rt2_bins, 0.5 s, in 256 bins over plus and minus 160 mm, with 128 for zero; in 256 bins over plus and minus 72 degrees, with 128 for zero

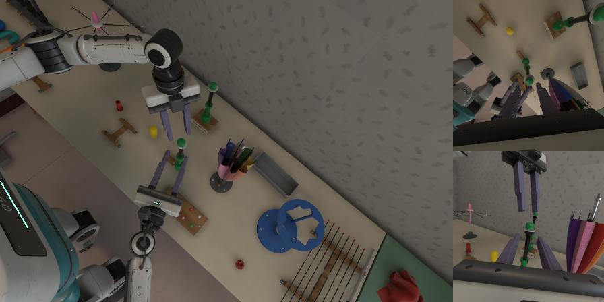R 473 -10 200, 82 57 0, 57 -82 0, 48. L 505 25 283, -4 -28 -96, 96 -27 4, 42. Base. Camera 302 -236 935, 39 19 -90, 75 -63 19

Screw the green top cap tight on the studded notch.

0 128 128 128 128 128 128 160 130 121 114 153 126 170 172 128 128 128
